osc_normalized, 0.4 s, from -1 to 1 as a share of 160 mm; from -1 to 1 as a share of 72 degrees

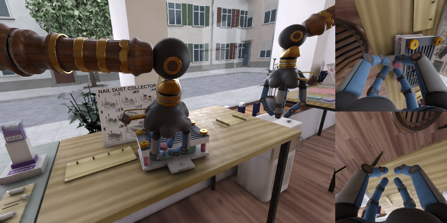R 314 -477 147, 0 0 -100, 94 33 0, 30, tips 0 -25 178, 25 0 179, 0 25 178, -25 0 179. L 395 17 113, 32 -7 -94, 81 54 24, 26, tips 0 27 177, 19 0 173, 0 -19 174, -26 -2 177. Base. Camera 8 219 378, 83 -47 -31, -51 -86 -6

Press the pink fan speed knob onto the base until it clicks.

[0.000, 0.000, 0.000, 0.000, 0.000, 0.000, 0.69, 0.000, 0.000, 0.000, 0.000, 0.000, 0.000, 0.000, 0.000, 0.000, 0.000, 0.000, 0.000, -0.090, -0.324, -0.183, -0.001, -0.006, 0.006, 0.89, 0.000, 0.000, 0.000, 0.000, 0.000, 0.000, 0.000, 0.000, 0.000, 0.000, 0.000, 0.000, 0.000, 0.000, 0.000]
